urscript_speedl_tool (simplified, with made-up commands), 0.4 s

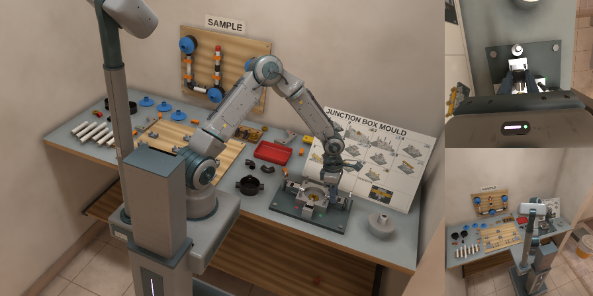R 451 964 1048, 17 97 -19, -44 -10 -89, 25. Base. Camera 1868, 2 58 81, 100 -4 0

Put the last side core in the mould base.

speedl(in_tool([-0.006, 0.007, 0.002, 0.00, 0.00, 0.00]), a=5)
rq_move(217)
set_base([0.000, 0.000, 0.000])
